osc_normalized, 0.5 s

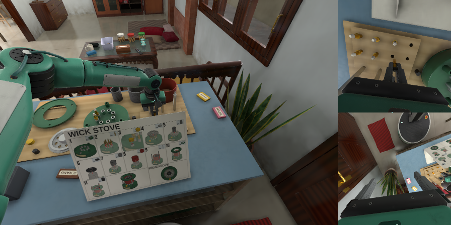R 390 -428 543, 0 0 -100, 0 100 0, 110. L 667 72 102, 1 -1 -100, -18 98 -1, 11. Base. Head 0 47. Camera 135 -3 677, 68 0 -73, 0 -100 0

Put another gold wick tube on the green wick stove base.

[-0.002, 0.004, 0.002, 0.000, 0.000, 0.000, -1.00, 0.057, 0.627, 0.291, 0.000, 0.000, 0.000, 0.99, 0.000, 0.000, 0.000, 0.000, 0.000]
